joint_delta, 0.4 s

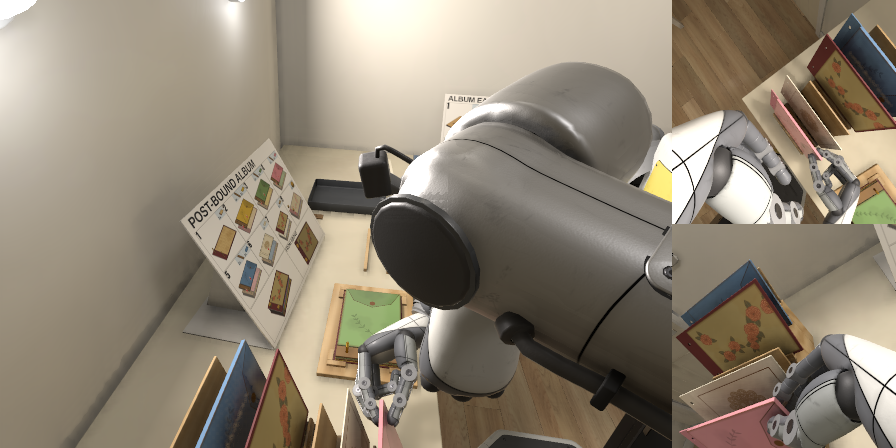R joints 63 26 -63 113 -152 57 -39, 504 207 919, -5 92 -38, 94 -8 -32, 2, tips 17 41 134, 26 59 135, 7 59 135, -11 43 68. L joints 103 92 -87 110 -58 85 -50, 477 251 1125, 2 -76 -65, 2 -64 76, 10, tips 15 -31 134, 17 -69 135, 7 -47 80, -11 -43 71. Torso joints 649. Base. Camera 538 546 1411, 11 -85 -52, -99 -14 4

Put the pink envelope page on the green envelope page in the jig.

R519505511498525504495498t501508498i499495498m499495498r500500496 L500500500500500500500501t500500500i500499500m500500500r500500500 B500500500
